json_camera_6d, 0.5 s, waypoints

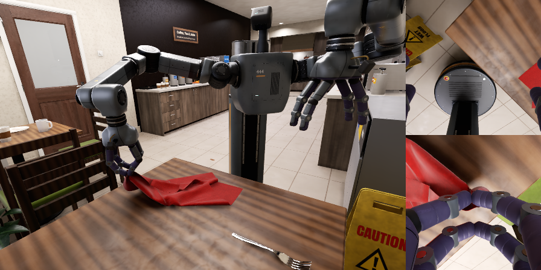R -270 123 724, 4 90 43, -100 7 -6, 0, tips 21 -10 174, 22 7 172, -22 7 172, -22 -6 172. L 348 -42 555, 4 95 32, -99 9 -14, 151, tips 22 88 176, 22 -88 176, -22 -88 176, -22 88 176. Camera 1194, -4 -95 -32
{"right": {"position": [-0.270, 0.123, 0.724], "rotation": [0.080, 0.430, -0.899, -0.996, 0.068, -0.056], "gripper": 0.000, "thumb": [0.021, -0.010, 0.174], "index": [0.022, 0.007, 0.172], "middle": [-0.022, 0.007, 0.172], "ring": [-0.022, -0.006, 0.172]}, "left": {"position": [0.348, -0.042, 0.555], "rotation": [0.163, 0.305, -0.938, -0.986, 0.091, -0.142], "gripper": 0.151, "thumb": [0.022, 0.088, 0.176], "index": [0.022, -0.088, 0.176], "middle": [-0.022, -0.088, 0.176], "ring": [-0.022, 0.088, 0.176]}}

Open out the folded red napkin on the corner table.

{"right": {"position": [-0.298, 0.184, 0.686], "rotation": [0.386, 0.395, -0.834, -0.922, 0.157, -0.353], "gripper": 0.000, "thumb": [0.022, 0.013, 0.160], "index": [0.022, -0.026, 0.152], "middle": [-0.022, -0.025, 0.153], "ring": [-0.022, 0.025, 0.153]}, "left": {"position": [0.348, -0.041, 0.555], "rotation": [0.163, 0.306, -0.938, -0.986, 0.091, -0.142], "gripper": 0.151, "thumb": [0.022, 0.088, 0.176], "index": [0.022, -0.088, 0.176], "middle": [-0.022, -0.088, 0.176], "ring": [-0.022, 0.088, 0.176]}}
